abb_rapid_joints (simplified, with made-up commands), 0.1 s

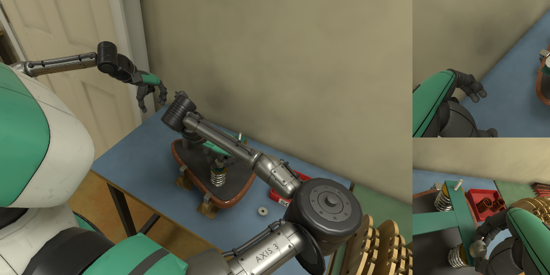R joints 100 34 -87 116 62 -114 120, 467 -103 970, -1 0 -100, 70 -72 0, 17, tips 9 32 123, 24 63 125, 6 64 125, -10 43 56, -22 42 51. L joints 100 62 -84 112 70 -68 41, 544 193 997, 0 0 -100, -97 23 0, 50, tips 15 -14 124, 24 -79 126, 7 -79 125, -10 -40 66, -22 -39 60. Torso joints 225. Base. Camera 37 -315 1514, 63 37 -69, 53 -85 2
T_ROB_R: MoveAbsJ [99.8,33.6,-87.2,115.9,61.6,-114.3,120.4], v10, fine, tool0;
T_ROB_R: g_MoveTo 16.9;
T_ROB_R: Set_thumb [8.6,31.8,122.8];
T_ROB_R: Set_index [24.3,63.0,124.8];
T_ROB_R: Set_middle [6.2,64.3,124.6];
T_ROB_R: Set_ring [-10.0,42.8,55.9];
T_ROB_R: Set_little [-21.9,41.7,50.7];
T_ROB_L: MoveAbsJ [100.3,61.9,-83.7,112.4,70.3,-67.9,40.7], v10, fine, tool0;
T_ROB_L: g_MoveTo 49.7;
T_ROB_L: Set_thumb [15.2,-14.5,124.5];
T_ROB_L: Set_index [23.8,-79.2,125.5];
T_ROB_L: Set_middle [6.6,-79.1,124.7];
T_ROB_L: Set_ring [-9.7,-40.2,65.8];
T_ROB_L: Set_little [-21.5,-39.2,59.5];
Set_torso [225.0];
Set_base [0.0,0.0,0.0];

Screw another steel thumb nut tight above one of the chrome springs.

T_ROB_R: MoveAbsJ [104.5,29.6,-91.7,110.7,69.8,-116.4,131.9], v300, fine, tool0;
T_ROB_R: g_MoveTo 1.9;
T_ROB_R: Set_thumb [23.7,54.6,114.8];
T_ROB_R: Set_index [21.3,51.0,120.8];
T_ROB_R: Set_middle [5.7,51.3,119.6];
T_ROB_R: Set_ring [-10.1,42.4,56.1];
T_ROB_R: Set_little [-21.4,41.5,50.9];
T_ROB_L: MoveAbsJ [100.4,62.1,-83.6,112.5,70.4,-67.9,40.6], v10, fine, tool0;
T_ROB_L: g_MoveTo 50.0;
T_ROB_L: Set_thumb [15.1,-13.7,124.3];
T_ROB_L: Set_index [23.9,-78.8,125.1];
T_ROB_L: Set_middle [6.5,-79.4,124.6];
T_ROB_L: Set_ring [-9.8,-40.0,65.1];
T_ROB_L: Set_little [-21.3,-39.3,59.6];
Set_base [-0.2,0.1,0.0];
